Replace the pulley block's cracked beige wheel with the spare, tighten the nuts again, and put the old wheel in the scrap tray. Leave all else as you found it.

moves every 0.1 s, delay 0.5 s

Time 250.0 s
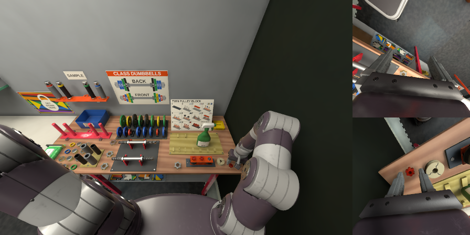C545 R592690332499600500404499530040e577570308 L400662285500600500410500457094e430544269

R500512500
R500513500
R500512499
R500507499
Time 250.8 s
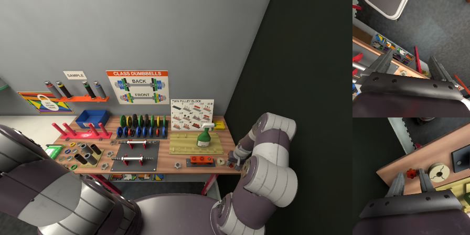C545 R593695332500600499404500527040e578574310 L400662285500600500410500457094e430544269

hold
hold
hold
hold
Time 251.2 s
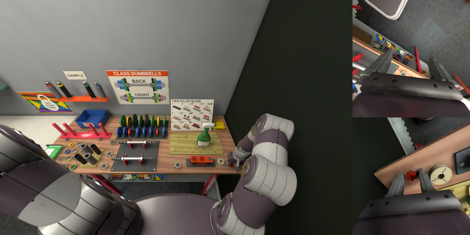C545 R593696332500600500404500527040e579575310 L400662285500600500410500457094e430544269

R500491500500498500500
R498481500500495500500
R488470501500491500500
R477464503500488500500
R465467504500486501500
R455475505500486501500
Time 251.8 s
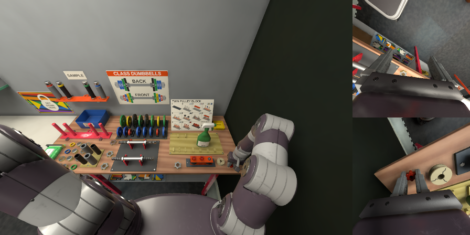C545 R593696332500600500404500527024e579575310 L400662285500600500410500457094e430544269

R449482506500486501500
R449487507500486501500
R455492506499485501500
R463497504499485501500
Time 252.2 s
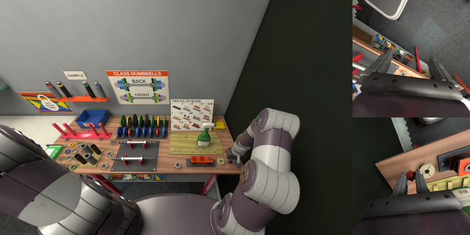C545 R586683333501600500401501512024e572565306 L400662285500600500410500457094e430544269

R476503502500486501500
R488508501500487501500
R495506500500492501500
R499502499
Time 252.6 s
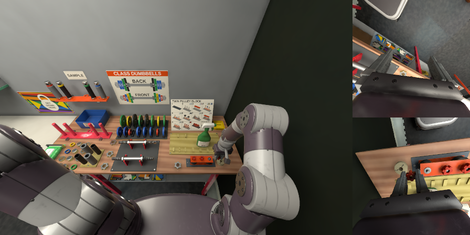C545 R565676336501600500400501490024e559558304 L400662285500600500410500457094e431544269

hold
hold
R500502500
R500505500
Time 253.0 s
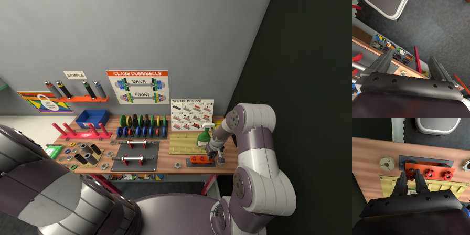C545 R556677337500600500404500471024e552559305 L400662285500600500410500457094e431544269

R500506499
R501504499501504500500
R501502500501523500500
R500500499500543500500
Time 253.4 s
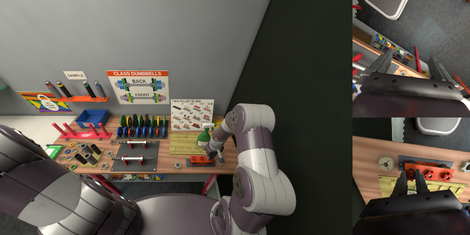C545 R555678337500600500405500470024e552559306 L400662285500600500410500457094e431544269

R500500499500551500500
R501500499500552501500
R501500500500553501500
R500500500500553500500
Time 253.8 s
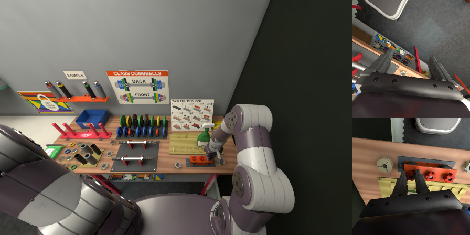C545 R555680337500600500403500477024e552561307 L400662285500600500410500457094e431544269

R500500499500553500500
R500500499501553501500
R500500500501553501500
R500500500500553500500
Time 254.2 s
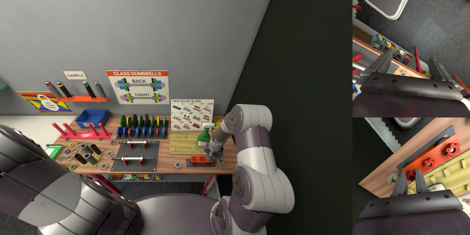C545 R556680337500600500414500552024e552561307 L400662285501600500410500457094e431544269

R500500500500554500500
R500500500501553501500
R500500500501553501500
R500500500500554500500
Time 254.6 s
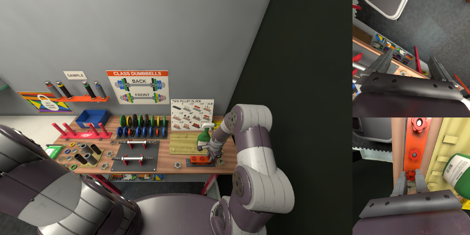C545 R555680337500600500479500598024e552561307 L400662285500600500410500457094e431544269

R500500500500553500500
R500500500501549500500
R501500500501530500500
hold
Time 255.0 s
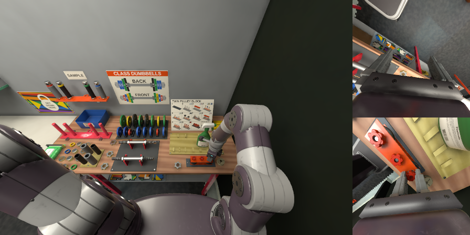C545 R555680337500600500557500582024e552561307 L400662285500600500410500457094e431544269

hold
hold
R500500500501489500511
R500500500501476500500
